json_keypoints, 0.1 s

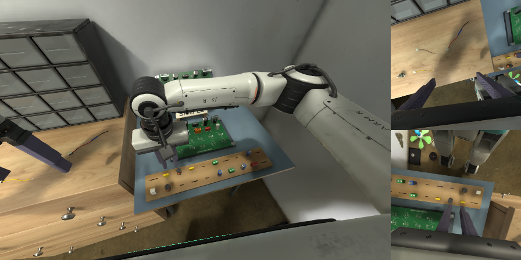R 360 44 929, 1 0 -100, -12 99 0, 25. L 330 350 1036, 0 0 -100, 0 -100 0, 128. Base. Head -8 49. Camera 147 -11 1330, 65 -9 -75, -14 -99 0
{"right": {"points": [359.6, 44.6, 1049.1, 363.0, 22.1, 929.1, 357.6, 66.6, 929.0]}, "left": {"points": [329.9, 349.8, 1156.4, 329.8, 276.1, 1036.2, 330.2, 424.1, 1036.6]}, "base": [0.0, 0.0, 0.000], "head": [-0.140, 0.854]}

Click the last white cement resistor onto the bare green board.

{"right": {"points": [324.5, 78.4, 1042.1, 327.5, 56.4, 922.1, 322.0, 100.8, 922.1]}, "left": {"points": [329.8, 349.9, 1156.4, 329.8, 276.1, 1036.3, 330.2, 424.1, 1036.5]}}
